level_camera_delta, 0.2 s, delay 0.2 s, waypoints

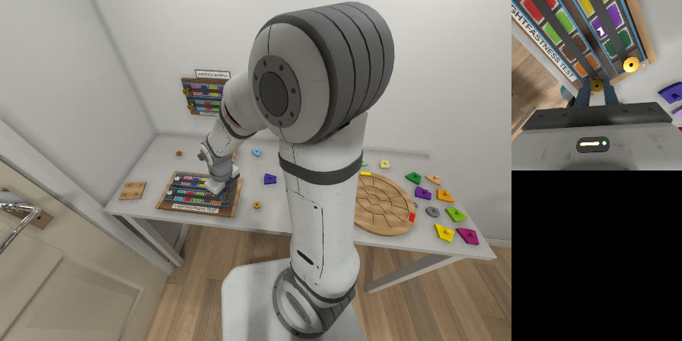R -104 572 377, 0 100 1, 59 -1 81, 23. Base. Camera 1444, 0 75 66, 100 0 0

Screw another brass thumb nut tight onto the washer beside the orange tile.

R500500500500423500507 B500500500
